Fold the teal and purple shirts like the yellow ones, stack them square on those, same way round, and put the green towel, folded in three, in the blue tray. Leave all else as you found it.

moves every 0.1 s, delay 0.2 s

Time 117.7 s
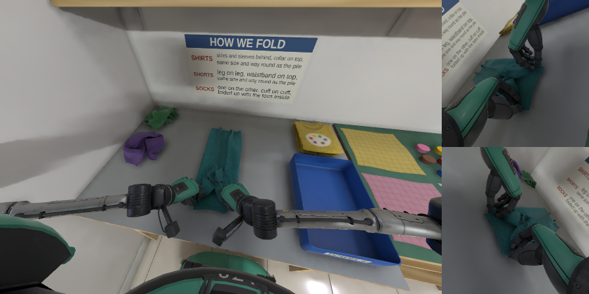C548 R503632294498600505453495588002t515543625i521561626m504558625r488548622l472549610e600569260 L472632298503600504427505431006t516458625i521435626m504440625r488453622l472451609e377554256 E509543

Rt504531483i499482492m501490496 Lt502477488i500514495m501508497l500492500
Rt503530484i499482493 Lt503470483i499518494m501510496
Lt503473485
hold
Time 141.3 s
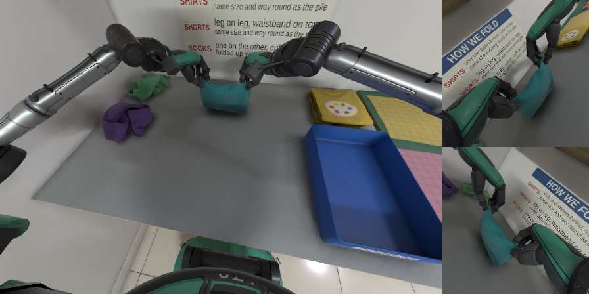C555 R518565352487595529461468586001t516548623i522566625m503564625r487559621l473561609e602538266 L479565358521595524438532429003t515452623i520433625m504435625r487439622l472438609e391549278 E509543

R504470507510503505500 L503470507509496493500
R505469506510504504500 L503469506509496493500i500517495
R506469506511504504500 L505469506509496493500
R506469505511503504500 L505468506510496493500
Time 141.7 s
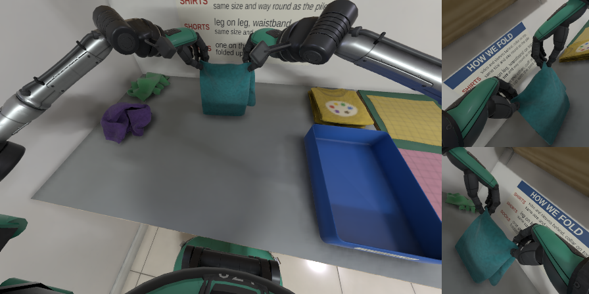C555 R519553357483589543467454582001t516549623i522566625m503564625r487559621l473561609e603538265 L481553362529589536445546431003t515451622i520432625m504435625r487439622l472438609e391549278 E509543

R505472505510503504500 L505472505509497493500
R504478504508503503500e502496499 L503477503507498494500
R502486502e501497499 L502486502
R501493501t503525486e501498499 L501493501502499499500
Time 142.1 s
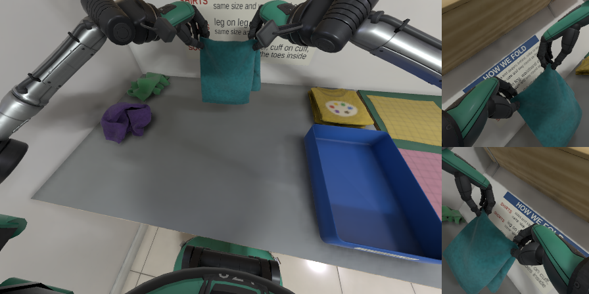C555 R521541359481581556473441576001t516549622i522566626m503564625r487559621l473561609e604537265 L483541365535580548453559435003t515451622i521432625m504435625r487439622l472438609e392549279 E509543

R500498500501500500500
hold
hold
hold
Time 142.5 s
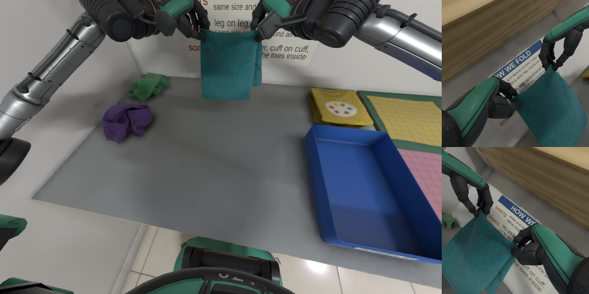C555 R522539360481579558475439575001t516549622i522566626m503564625r487559621l473561609e604537264 L483539365536579550455562436002t515451622i521432625m504435625r487439622l472438609e393549279 E509543

hold
hold
hold
hold
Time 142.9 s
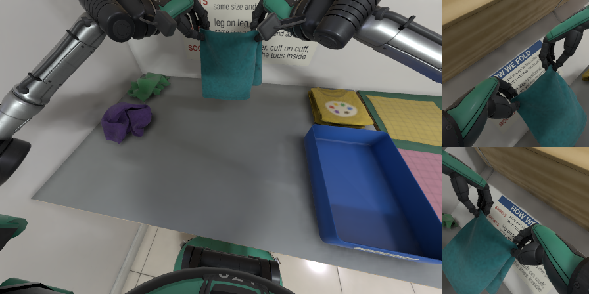C555 R522539360481579559475438575001t516549622i522566626m503564625r487559621l473561609e604537264 L483539365536579550455562436002t515451622i521432625m504435625r487439622l472438609e393549279 E509543

hold
hold
hold
hold
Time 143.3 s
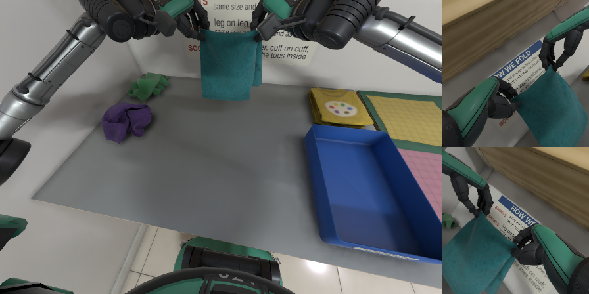C555 R522539360481579559475438575001t516549622i522566626m503564625r487559621l473561609e604537264 L483539365536579550455562436002t515451622i521432625m504435625r487439622l472438609e393549279 E509543

hold
hold
hold
hold
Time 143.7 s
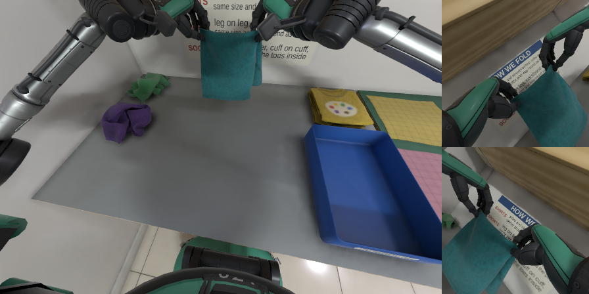C555 R522539360481579559475438575001t516549622i522566626m503564625r487559621l473561609e604537264 L483539365536579550455562436002t515451622i521432625m504435625r487439622l472438609e393549279 E509543

hold
B500499499
B501492494
B503478485
B504462474
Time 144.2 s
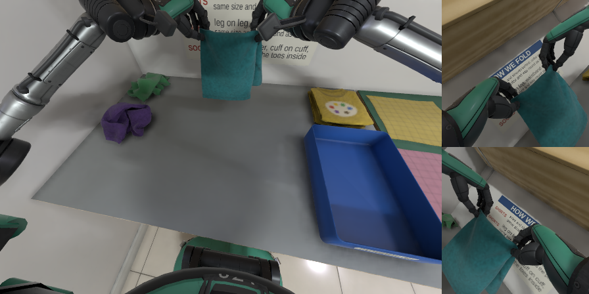C555 R522539360481579559474438575001t516549622i522566626m503564625r487559621l473561609e605537264 L483539365536579550455562436002t515451622i521432625m504435625r487439622l472438609e394549279 E509543

B505450464
B505442458
B506439457
B505441459
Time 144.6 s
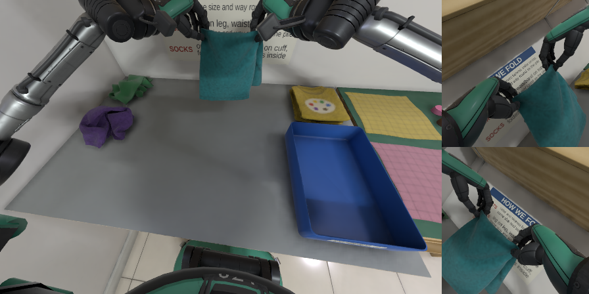C555 R522539360481579558475439575001t515549622i522566626m503564625r487559621l473561609e608537262 L483539365536579550455562436002t516451622i521432625m504435625r487439622l472438609e397549280 E509543

B505449463
R498499499 B504461472
B503477483
hold
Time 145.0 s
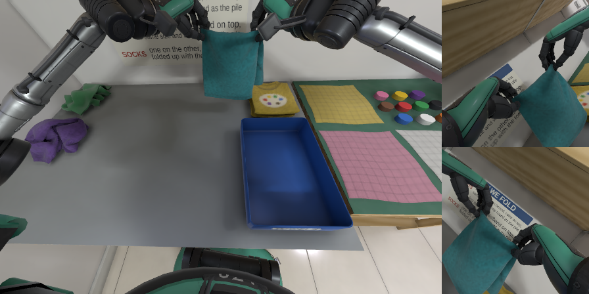C555 R521539360480579559475438575001t515549622i522566626m503564625r487559621l473561609e605537264 L483539365535579550454562436002t516451622i521432625m504435625r487439622l472438609e394549280 E509543

L493500500
hold
hold
hold
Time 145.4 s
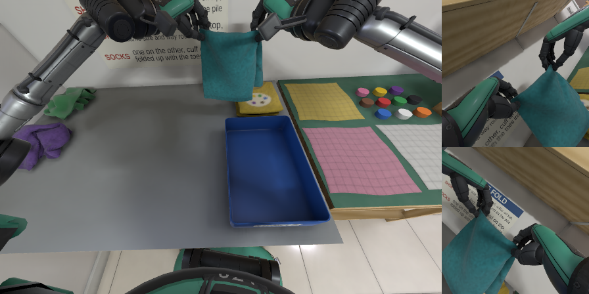C555 R522539360481579559474438575001t515549622i522566626m503564625r487559621l473561609e605537264 L483539366536579550455562436002t516451622i521432625m504435625r487439622l472438609e393549279 E509543

hold
hold
hold
hold
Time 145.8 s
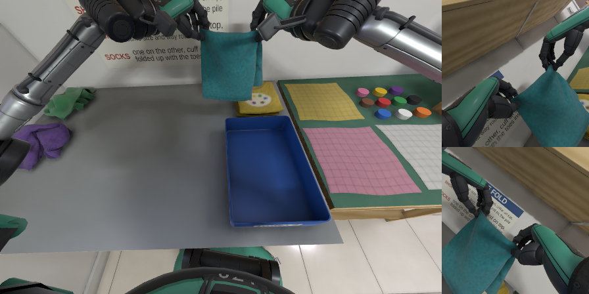C555 R522539360481579559475438575001t515549622i522566626m503564625r487559621l473561609e604537264 L483539366536579550454562436002t516451622i521432625m504435625r487439622l472438609e392549279 E509543

hold
hold
hold
hold
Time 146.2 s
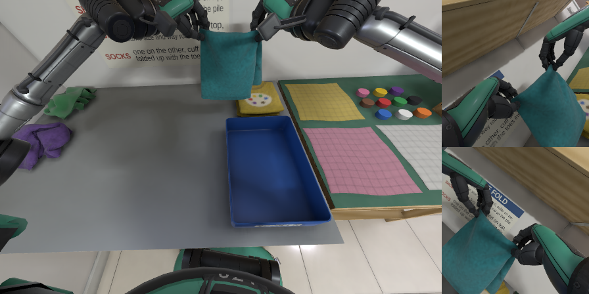C555 R522539360481579559475438575001t515549622i522566626m503564625r487559621l473561609e604537264 L483539366536579550455562436002t516451622i521432625m504435625r487439622l472438609e393549279 E509543

hold
hold
hold
hold
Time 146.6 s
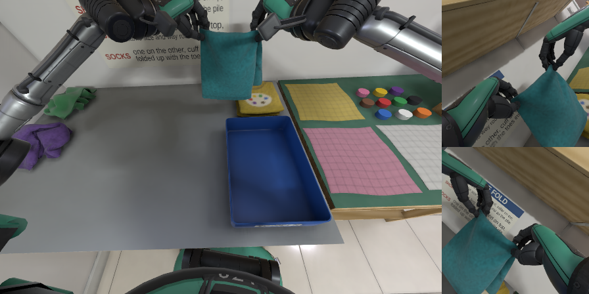C555 R522539360481579559475438575001t515549622i522566626m503564625r487559621l473561609e604537264 L483539366536579550455562436002t516451622i521432625m504435625r487439622l472438609e393549279 E509543

hold
hold
hold
hold
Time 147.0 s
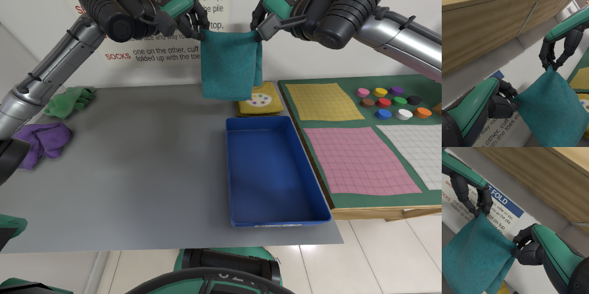C555 R522539360481579559475438575001t515549622i522566626m503564625r487559621l473561609e604537264 L483539366536579550455562436002t516451622i521432625m504435625r487439622l472438609e393549279 E509543

hold
hold
hold
hold
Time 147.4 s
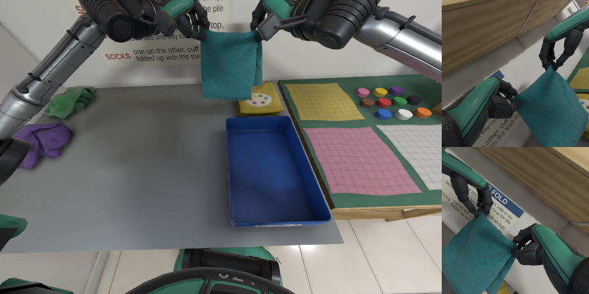C555 R522539360481579559475438575001t515549622i522566626m503564625r487559621l473561609e604537264 L483539366536579550455562436002t516451622i521432625m504435625r487439622l472438609e393549279 E509543

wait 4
R504499504501499500500 L504499502501499500500
R508499510501498501500 L508499505501497499500
R514500517501497501500 L513499509502496499500
R518500521502496501500 L517500512502495499500
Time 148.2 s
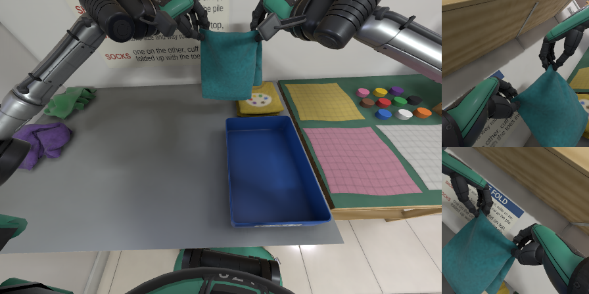C555 R522539361480578559474438574001t515549622i522566626m503564625r487559621l473561609e605537264 L484539366535578551455562436002t516451622i521432625m504435625r487439622l472438609e394550280 E509543

R520499523503496501500 L519500513502494499500
R520498523503496502500 L520499513503494498500
R519498523503496502500 L519498512503494498500
R519499523503496501500 L519499513503494499500
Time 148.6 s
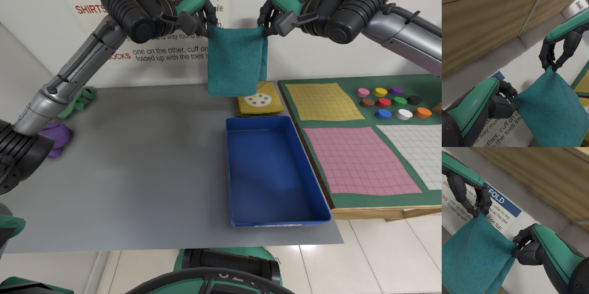C555 R529539369476576560471436571001t515549622i522566626m503564625r487559621l473561609e605537263 L491539371533577555461564434002t516451622i521432625m504435625r487439622l472438609e403553286 E509543

R519499523503495501500 L519499513503493499500
R519499524503495501500 L518499514503494499500
R518499524503496502500e495485506 L517499514503494498500
R517499523503497502500e493488508 L516499516503494498500
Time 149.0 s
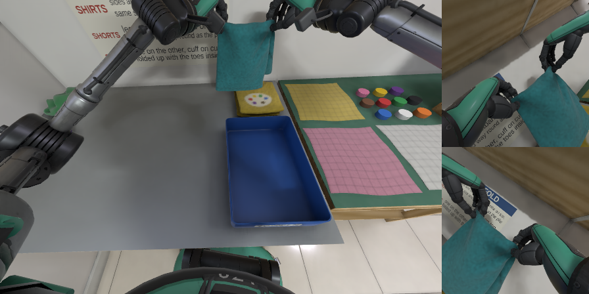C555 R537539379471574561468433566001t515549622i522566626m503564625r487559621l473561609e605534264 L498538377529574561468568434002t516451622i521432625m504435625r487439622l472438609e413556291 E509543

R517498524503498501500 L516500517503494498500
R515500525503499501500 L515500520503495499500
R515501527502500501500 L515502526502497499500
R514504528502501501500 L514503531502497499500
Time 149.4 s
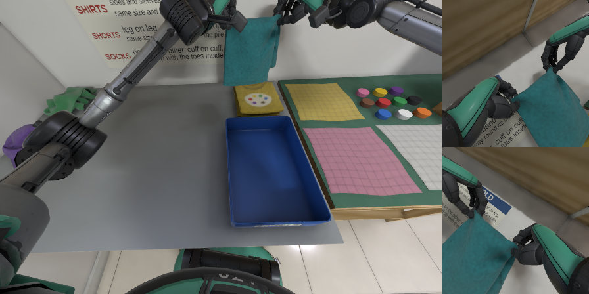C555 R543538389467571562466429562000t515550622i522566626m503564625r487559621l473561609e601532268 L505538384526571566474571434002t515450622i521432625m504435625r487439622l472438609e423558294 E509543

R513505527503502501500 L512506532503497499500
R511508524503503501500 L511507529
R508510516 L507509521502498500500e515497503
R504513508500502500500 L504512511501498500500e508500501
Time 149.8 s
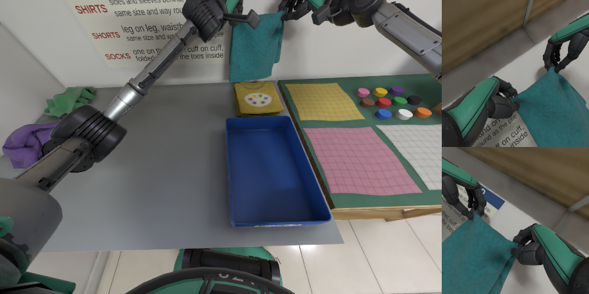C555 R548540400466568565468427561000t515550622i522566626m503564625r487559621l473561609e591539275 L510540396524569569478573435002t515450622i521432625m504435625r487439622l472438609e433556297 E509543

R502519500499502499500 L501520501499499500500
R501525495497501498500 L501525494497500500500
R501527490496499497500 L500527489495501502500
R501524486494498497500e513500491 L501524486494502502500
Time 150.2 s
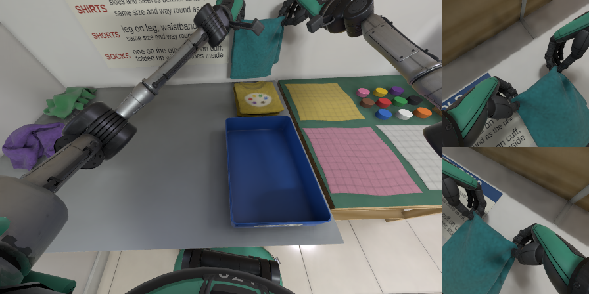C555 R550546403468569565470427562000t515550622i522566626m503564625r487559621l473561609e590542275 L512546400523569569479572434002t515450622i521432625m504435625r487439622l472438609e435558297 E509543

R501522481493497496500e517497489 L501522482493503503500
R501519480493497497500e517496489 L501519480493503502500
R501517482494497497500 L501517482494502502500
R501512488496498498500 L501512488496502502500
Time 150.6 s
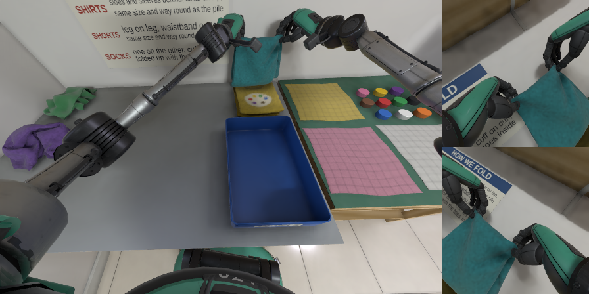C555 R551557396470575558465434566000t515550622i522566626m503564625r487559621l473561609e595542271 L512557394522575562474566429002t515450622i521432625m504435625r487439622l472438609e431561295 E509543

R500506493 L501506494497501501500
L500502498
hold
hold
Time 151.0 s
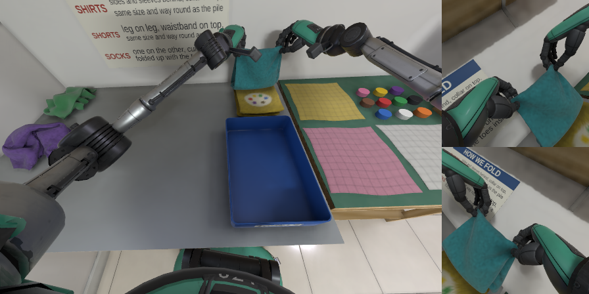C555 R551561392470579554462438569000t515550622i522566626m503564625r487559621l473561609e598542269 L512561389522579557472562426002t515451622i521432625m504435625r487439622l472438609e430562294 E509543

hold
hold
R501498500
L501499500
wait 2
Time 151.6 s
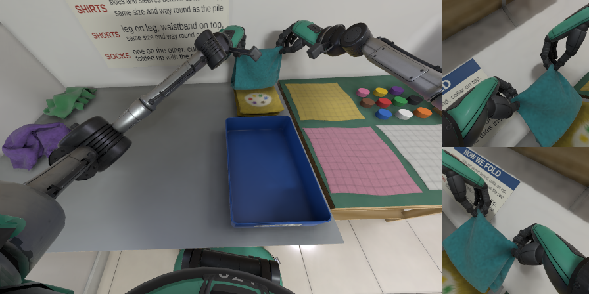C555 R551561392470579554462438569000t515550622i522566626m503564625r487559621l473561609e598542269 L512561389522579557472561426002t515451622i521432625m504435625r487439622l472438609e430562294 E509543

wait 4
R500503496498500499500 L500503496499501501500
R500507493497499498500 L500507492497501502500
R501511488496498497500 L500512488495502502500
R501515485494497496500 L501514485494503503500
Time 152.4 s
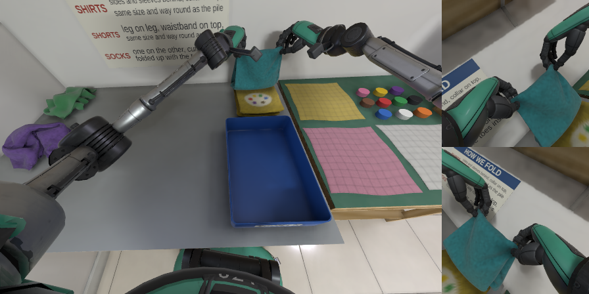C555 R551562391471580552461440570000t515550622i522566626m503564625r487559621l473561609e599541269 L513562388522580556471560426002t515451622i521432625m504435625r487439622l472438609e430562294 E509543

R501517483493497496500 L501516484493503503500
R500516484493497496500 L502516484493503503500
R501517483493497496500 L502517483493503503500e494499498
R501516483493497496500 L501517483492503503500
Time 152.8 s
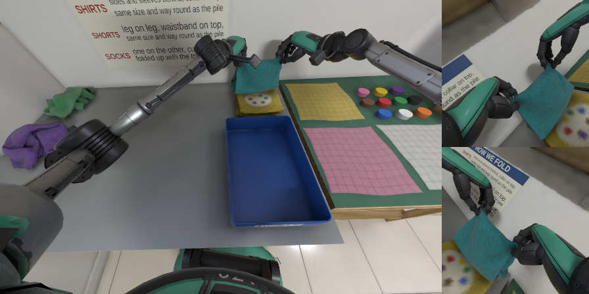C555 R552569384473586544455448573000t515550622i522566626m503564625r487559621l473561609e602541266 L513569382521585548466552422002t516451622i521432625m504435625r487439622l472438609e427563293 E509543

R501516483493497496500 L501516483492503503500
R501516483493497495500 L502517483492503504500
R500516483493496495500 L502516483492504505500
R501515483492496495500 L502515483491504505500
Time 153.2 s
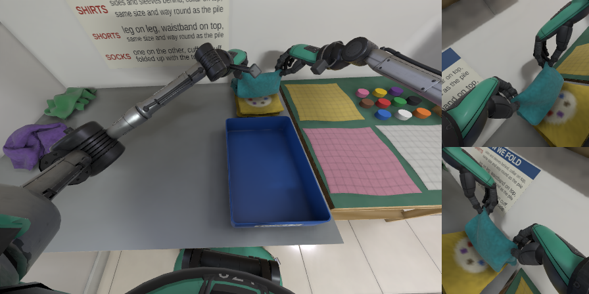C555 R552576377477591535449458575000t515550622i522566626m503563625r487559621l473561609e604541264 L514576375519591538460542418002t516451622i521432625m504435625r487439622l472438609e426564292 E509543

R500516482491496494500 L501514483491504505500
R500515482492496494500 L502514482491504504500
R500514482492496494500 L502515482491504505500
R501515482492496494500e503494498 L502515481491504505500
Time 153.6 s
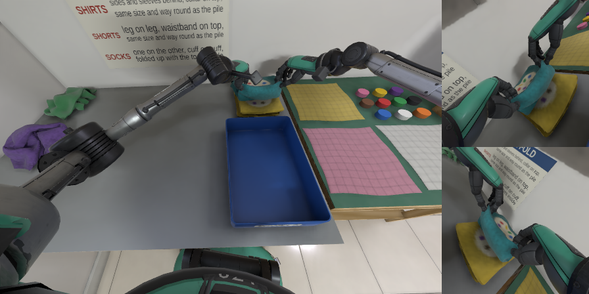C555 R553583370483596524442471576000t516550622i522566626m503563625r487559621l473561609e606540262 L514583367514596526453530417002t516451622i521432625m504435625r487439622l472438609e425564292 E509543

R501514481492496494500 L502514481491504505500
R501513482492495494500 L502514482491504505500
R500511485493496494500 L502511485493504504500
R499508489495497496500 L501507489495503503500
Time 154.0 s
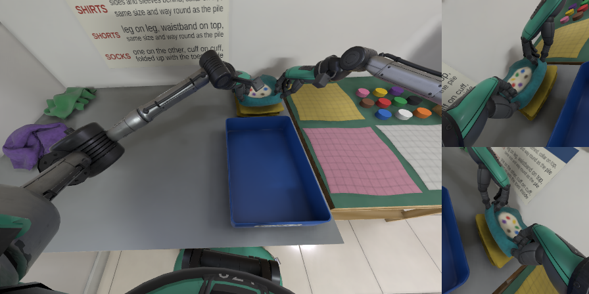C555 R554588362489599512436484575000t516550622i522566625m503563625r487559621l473561609e607538261 L515589359509599513447516417002t516451622i521432625m504435625r487439622l472438609e426564292 E509543

R499504493 L500504493497502502500
R500501497499499499500
hold
hold
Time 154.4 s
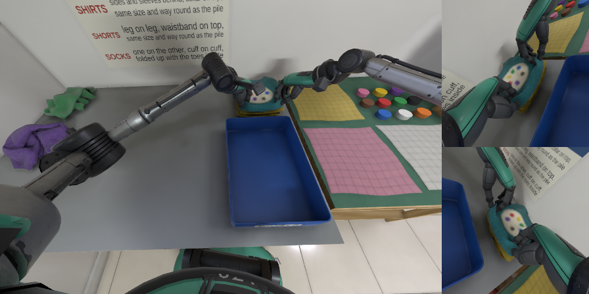C555 R553591359493599508433489574000t516550622i522566625m503563625r487559621l473561609e607538261 L515591356506599509444511418002t516451622i521432625m504435625r487439622l472438609e426564292 E509543

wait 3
R501502498 L501502498
R501504496499500500500 L501504497499500501500
R502506495499500499500 L501506495
R502506496 L500506496499500501500
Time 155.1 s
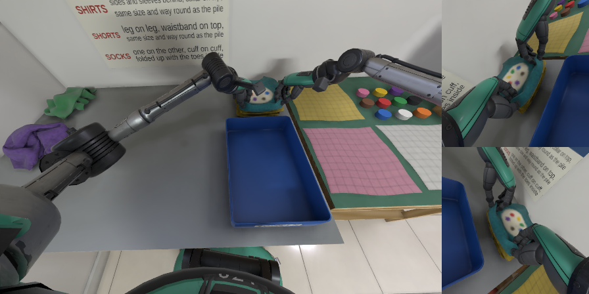C555 R554591358493599508433490574000t516550622i522566625m503563625r487559621l473561609e607538261 L515591356506599509444510418002t516451622i521432625m504435625r487439622l472438609e426565292 E509543

R501504497499500499500 L500505496
hold
R501503499
hold
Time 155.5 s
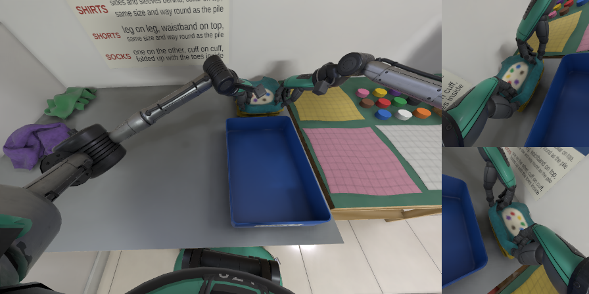C555 R554592357494600507433491574000t516550622i522566625m503563625r487559621l473561609e608539261 L515592355506600508444510417002t516451622i521432625m504435625r487439622l472438609e426565292 E509543

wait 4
Rt503520489i499485495m501493497r500502501l500501500 Lt502480489i500515496m500507498r500499500l500498500
Rt501500497i499495498m501501499r500508501l499507500 Lt500500497i500506498m500500499r500494500l500493500
Rt499477502i499505500m501509501r500509500l500510500 Lt499523502i500496500m500492500r500488500l499487500
Rt500474502i499509500m500512501r500513500l500511500 Lt499529502i500492500m500489501r500488500l500487500
Rt499468502i500510500m500513501r500510500l500511500 Lt499531502i500491500m500489501r500491500
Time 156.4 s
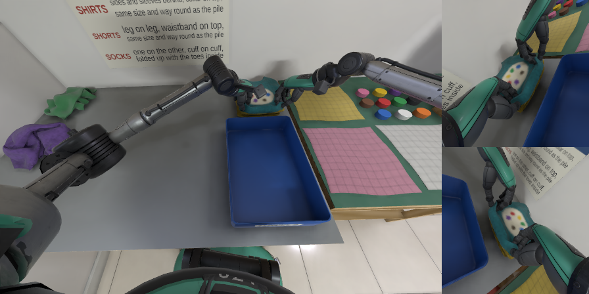C555 R554592357494600507433491574005t516545622i521567625m504565624r487565622l472567609e608539261 L515592355506600508444510417008t516456622i521432625m504434624r487433622l472431609e426565292 E509543

R500502500t499483500i500509500m500510500r500507500l500507500 Lt499516501i500492501m500492501
Rt499493500i500507500m500507500 Lt500505500m500494501
L500502501t500499500i500496501
Rr500501500 Lt500498500
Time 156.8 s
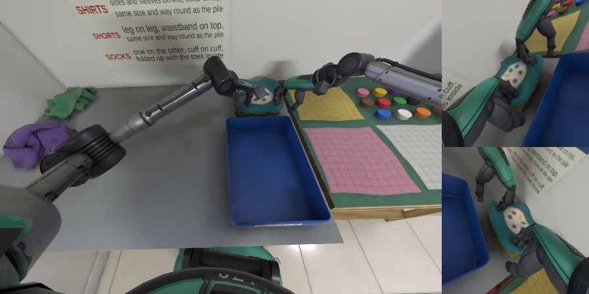C555 R554593357494600507433491574045t515517624i521576625m504578625r487575622l472577609e608539261 L515593354505600508444509417045t515484624i521424625m504424625r487425622l472422609e426565292 E509543

Ri500502501m500501501
R501501499t500501500m500500501 L499502499i501498500m500498501
R503501496i500501501m500499501 L497502496
R506500493i500500501m500499500 L495501493m500499501
R509498490m500497500 L492498489
R510493490i501497500 L492494489i500502500m500502500e489497498
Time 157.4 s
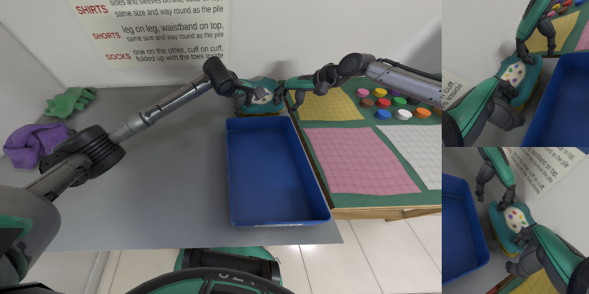C555 R555592356494600507433491574046t515518624i521579626m504579626r487576622l472578609e609538259 L515592353505600508444510418046t515482624i521421626m504421626r487424622l472422609e425565291 E509543

R508488493i501496499m500497499 L493488492i500503500m500503500e491494501
R505483498i500496499 L494484497i500504500m500503500
R504482500500500500500 L495482499m500502499
R504481502 L496482502
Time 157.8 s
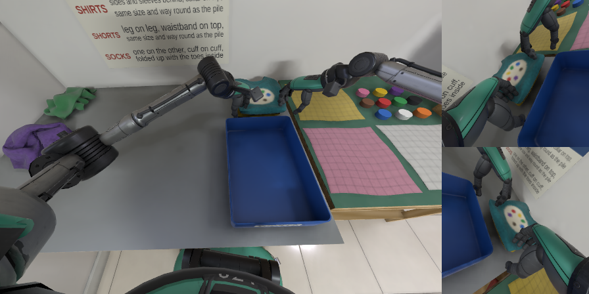C555 R558589353494600507433491574043t515518624i522577626m504576625r487576622l472578609e611537256 L512589349505600508444509417044t515482624i522423626m504423626r487424622l472422609e421564291 E509543

R504484503501500501500 L496483503501500499500i499500500
R503485506 L496485506
R502485509501500501500e497493505 L496486508
R502485512 L497486511501500499500
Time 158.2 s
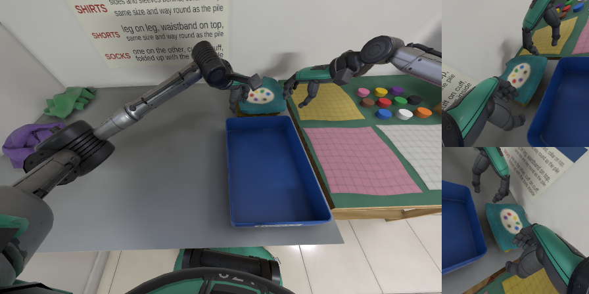C555 R560582354493600507433490574042t515518624i521575625m504575625r487576622l472578609e612535256 L510582350506599508444510418042t515482624i521425626m504424625r487424622l472422609e420561292 E509543

R502486513501500501500 L496486513
R501487514 L496486514
R501487514501500501500 L496486514501500500500
R502487515501500501500 L496487514501500499500
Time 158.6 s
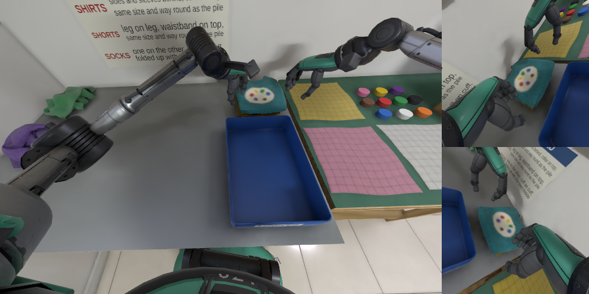C555 R561576358492599508433489574042t515518624i521575625m504575625r487576622l472578609e609533259 L509577355507599509445511418043t515482624i521425626m504424625r487424622l472422609e421559293 E509543

R502486515 L496487514502500499500
R502487513501500501500 L496488512
R501490509 L497490509
R501494505 L498493505
